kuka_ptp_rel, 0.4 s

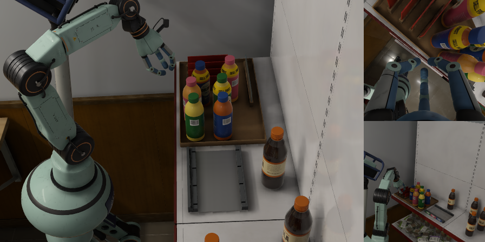R joints -42 -24 106 -25 75 121, 307 132 136, 43 -6 -90, 19 -97 15, 18, tips 0 -17 147, 15 8 147, -15 8 147. Torso joints 271. Base. Camera 393 -1190 1199, -3 71 -70, 100 -2 -6

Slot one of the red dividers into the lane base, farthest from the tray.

PTP_REL {A1 -10.36, A2 -1.11, A3 -1.07, A4 -16.38, A5 -4.88, A6 22.56}
GRIP(17.8)
